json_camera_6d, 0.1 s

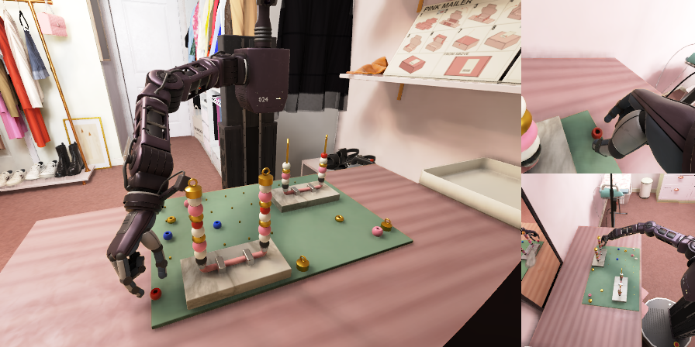R -182 178 412, 35 92 18, -52 35 -78, 18, tips 13 18 105, 13 61 106, 5 36 62, -8 34 55, -18 33 50. Base. Camera 370, 1 -91 -41
{"arm": {"position": [-0.182, 0.178, 0.412], "rotation": [0.782, -0.180, -0.597, -0.518, 0.345, -0.783], "gripper": 0.018, "thumb": [0.013, 0.018, 0.105], "index": [0.013, 0.061, 0.106], "middle": [0.005, 0.036, 0.062], "ring": [-0.008, 0.034, 0.055], "little": [-0.018, 0.033, 0.050]}, "base": [0.000, 0.000, 0.000]}

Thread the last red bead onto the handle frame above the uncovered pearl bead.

{"arm": {"position": [-0.177, 0.193, 0.414], "rotation": [0.782, -0.180, -0.597, -0.519, 0.344, -0.783], "gripper": 0.018, "thumb": [0.013, 0.018, 0.105], "index": [0.013, 0.061, 0.106], "middle": [0.005, 0.036, 0.062], "ring": [-0.008, 0.034, 0.055], "little": [-0.017, 0.033, 0.049]}, "base": [0.000, 0.000, 0.000]}
